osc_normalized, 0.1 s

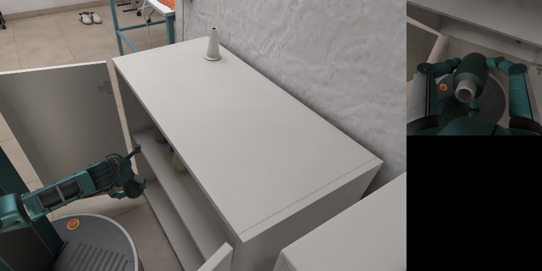R 190 259 513, 13 31 -94, 54 -82 -19, 55, tips 0 -36 151, 29 17 152, -33 19 152. Camera 570 -262 1287, -19 72 -67, 97 26 1

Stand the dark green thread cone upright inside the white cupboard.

[0.000, 0.000, 0.000, 0.000, 0.000, 0.000, 0.46, 0.000, 0.000, 0.000, 0.000, 0.000, 0.000, -0.007, 0.000, 0.001]
